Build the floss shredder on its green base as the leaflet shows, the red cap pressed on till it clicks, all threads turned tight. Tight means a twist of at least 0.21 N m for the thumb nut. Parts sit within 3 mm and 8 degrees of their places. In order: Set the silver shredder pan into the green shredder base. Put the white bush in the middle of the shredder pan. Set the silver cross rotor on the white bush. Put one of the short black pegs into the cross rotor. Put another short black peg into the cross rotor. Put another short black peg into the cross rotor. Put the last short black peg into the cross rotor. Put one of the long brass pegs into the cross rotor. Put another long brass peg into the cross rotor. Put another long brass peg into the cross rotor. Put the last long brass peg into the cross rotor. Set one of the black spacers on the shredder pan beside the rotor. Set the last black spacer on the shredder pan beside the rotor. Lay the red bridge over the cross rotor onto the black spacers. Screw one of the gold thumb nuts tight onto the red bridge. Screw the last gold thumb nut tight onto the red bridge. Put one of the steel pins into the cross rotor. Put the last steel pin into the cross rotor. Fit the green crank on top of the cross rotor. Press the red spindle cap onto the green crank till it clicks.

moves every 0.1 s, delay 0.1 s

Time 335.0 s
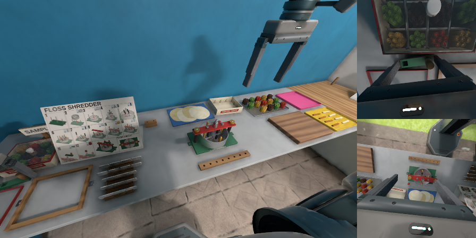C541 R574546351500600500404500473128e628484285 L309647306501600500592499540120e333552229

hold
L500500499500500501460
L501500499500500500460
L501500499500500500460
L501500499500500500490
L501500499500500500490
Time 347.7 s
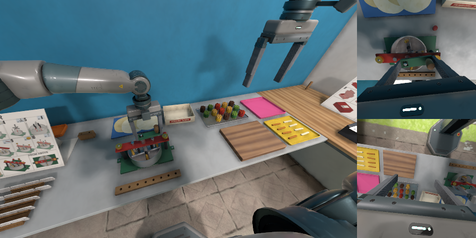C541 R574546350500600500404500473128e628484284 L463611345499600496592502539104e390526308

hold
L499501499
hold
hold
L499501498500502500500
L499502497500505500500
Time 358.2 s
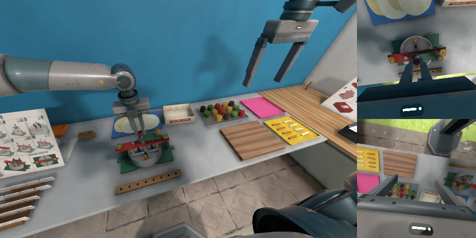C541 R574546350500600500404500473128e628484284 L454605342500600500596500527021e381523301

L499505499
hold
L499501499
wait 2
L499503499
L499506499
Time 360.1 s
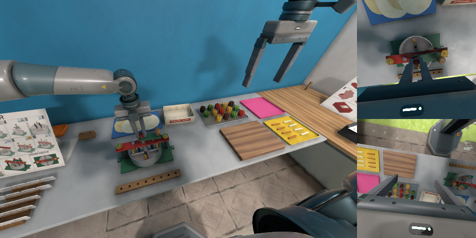C541 R574546351500600500404500473128e628484286 L454608343500600500596500527021e381525303

L499501499
L499498499
Le501495499
hold
hold
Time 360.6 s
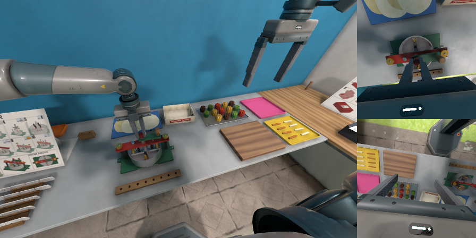C541 R574546351500600500404500473128e628484285 L454608342500600500596500527021e381524302

hold
L499499499
L499500499501501500515
hold
L499501499
hold
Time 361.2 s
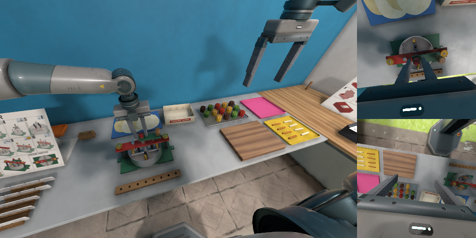C541 R574546350500600500404500473128e628484284 L454608342501600501597499526036e381524301

L500501499
L500495498
L499487498
L498476494
L496468489500500500534
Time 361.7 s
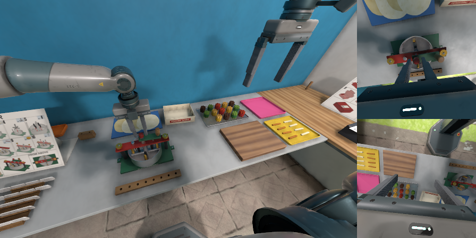C541 R574546350500600500404500473128e628484284 L454605342500600501597499526036e381523301

L493463479
L489461471
L487462465
L486463463
L488468467e487478476
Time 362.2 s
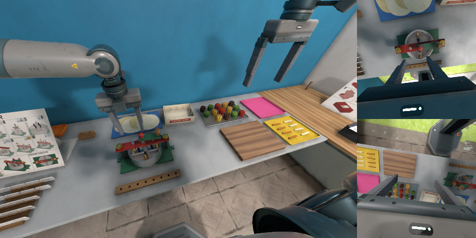C541 R574546350500600500404500473128e628484284 L450588332500600501597499526070e376514293

L490474473
L493483481
L496490487
hold
L499498497
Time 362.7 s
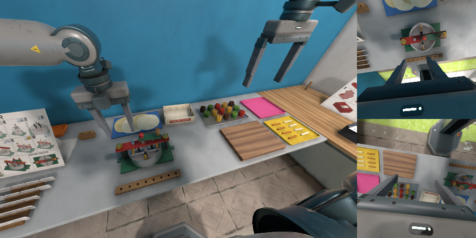C541 R574546351500600500404500473128e628484285 L447578322500600501597499526070e371507285

hold
hold
hold
hold
hold
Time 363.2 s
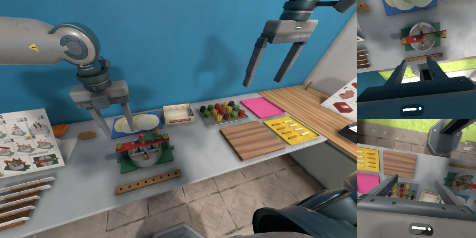C541 R574546351500600500404500473128e628484285 L447578322500600500597499526070e371506284

hold
hold
hold
hold
hold
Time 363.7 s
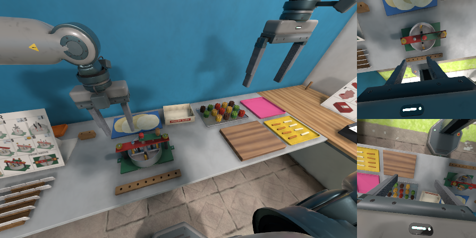C541 R574546351500600500404500473128e628484285 L447578322500600500597499526070e371506284

done
